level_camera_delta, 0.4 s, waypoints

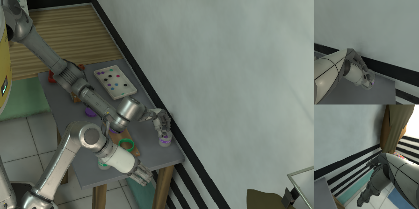R 60 1148 940, 30 87 40, 80 0 -60, 104, tips 9 -10 133, 25 112 135, 7 113 135, -11 113 131. L 193 1300 1256, 50 83 -25, -45 0 -89, 3, tips 17 -36 123, 19 -63 124, 7 -48 70, -11 -45 62. Camera 2162, 8 67 74, 99 -12 0

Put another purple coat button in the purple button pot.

R500500500500500500500 L500500500500500500504t500503500i499496500m500501509r500501506
